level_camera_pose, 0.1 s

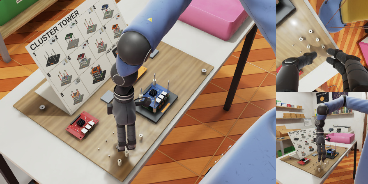R -49 997 599, -4 98 -21, 23 -20 -95, 30, tips 0 -27 176, 15 25 178, -15 25 178. Camera 1088, 0 78 62, 100 0 0
R488749400496598479523480405030t500500500i500500500m500500500

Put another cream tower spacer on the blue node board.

R484755391495598478523480405030i500501500
